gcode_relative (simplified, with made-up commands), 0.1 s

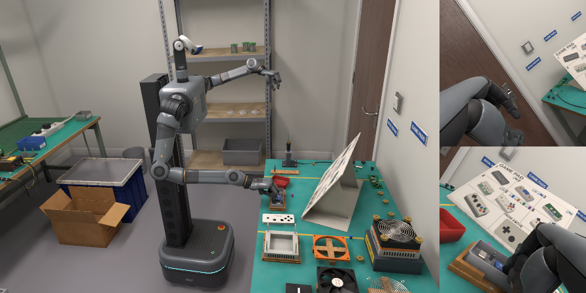R 546 -288 35, 51 7 -85, 86 1 52, 0, tips 23 44 81, 24 47 124, 6 44 75, -13 40 67. L 498 421 356, 37 -22 -90, -86 27 -42, 7, tips 16 -29 124, 25 -63 125, 6 -44 75, -13 -40 67. Base. Camera 647 -1534 910, -24 87 -44, 97 23 -8

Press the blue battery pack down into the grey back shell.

T1 G91 G1 X1.9 Y0.4 Z-1.0
T2 G91 G1 X-0.4 Y0.3 Z-0.3 A0.0 B0.0 C0.0 S7.5
